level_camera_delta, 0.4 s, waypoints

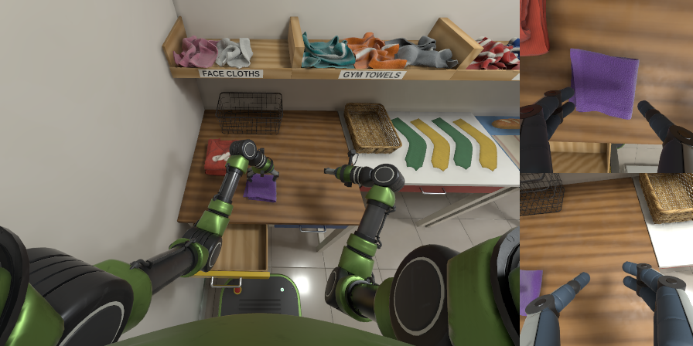R 316 679 449, 2 77 64, 100 0 -2, 46, tips 0 -32 145, 12 31 147, -12 31 147. L 12 766 462, 0 99 10, 100 0 -7, 90, tips 0 54 146, 12 -53 147, -12 -53 147. Base. Head 0 57. Camera 1639, 0 84 54, 100 0 0

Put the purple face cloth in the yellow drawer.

R500500500500500500499t500500500i500500500m500500500 L498574506500502500501t500500500i500500500m500500500 B500500500 E500500
